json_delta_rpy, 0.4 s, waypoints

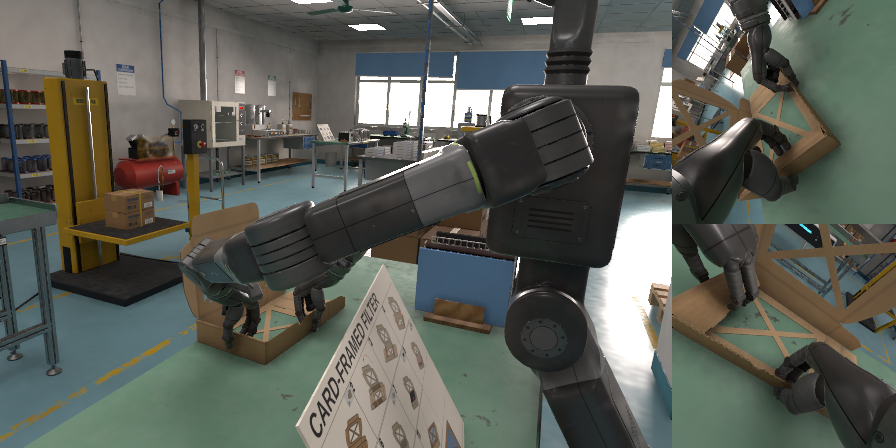R 453 -53 14, -13 12 -98, 99 -8 -14, 0, tips 16 38 124, 26 49 123, 5 49 122, -10 43 56, -22 42 51. L 541 106 33, 15 -1 -99, 6 100 0, 35, tips 15 -22 124, 24 -72 125, 6 -72 126, -10 -40 65, -21 -39 59. Base. Camera -7 856 502, 40 -89 -23, -91 -41 4

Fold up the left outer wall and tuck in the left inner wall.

{"right": {"position": {"x": 1.5, "y": 0.1, "z": -1.4}, "rotation": {"roll": 0.0, "pitch": 0.5, "yaw": -0.1}, "thumb": {"thumb_x": 4.6, "thumb_y": 35.7, "thumb_z": -19.2}, "index": {"index_x": -6.4, "index_y": -11.9, "index_z": -6.1}, "middle": {"middle_x": 0.0, "middle_y": -10.7, "middle_z": -5.9}, "ring": {"ring_x": -0.2, "ring_y": 0.0, "ring_z": 0.1}, "little": {"little_x": 0.6, "little_y": -0.5, "little_z": 0.1}}, "left": {"position": {"x": 1.5, "y": 0.2, "z": -1.5}, "thumb": {"thumb_x": -0.3, "thumb_y": 0.4, "thumb_z": 0.6}, "index": {"index_x": 0.0, "index_y": 0.3, "index_z": 0.0}, "middle": {"middle_x": 0.0, "middle_y": -0.2, "middle_z": 0.1}, "ring": {"ring_x": -0.1, "ring_y": 0.3, "ring_z": -0.4}, "little": {"little_x": 0.2, "little_y": 0.4, "little_z": 0.0}}, "base": {"forward": -0.2, "left": 0.2, "turn_left": 0.0}}
